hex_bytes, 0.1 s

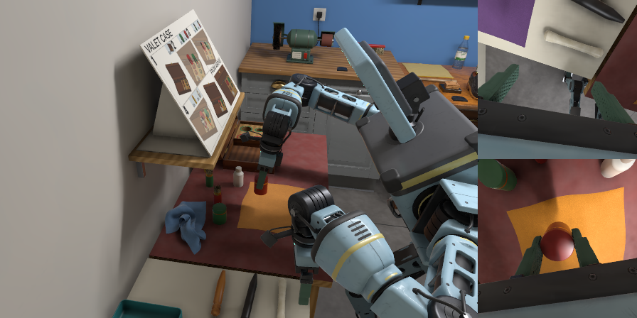R 81 707 1026, -18 98 2, 15 1 99, 43. L 153 688 610, 1 100 -1, 6 1 100, 110. Base. Camera 818, 1 52 85, 100 -2 0

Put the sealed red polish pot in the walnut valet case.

81C92A803800800800B33800800800800800800000800800800
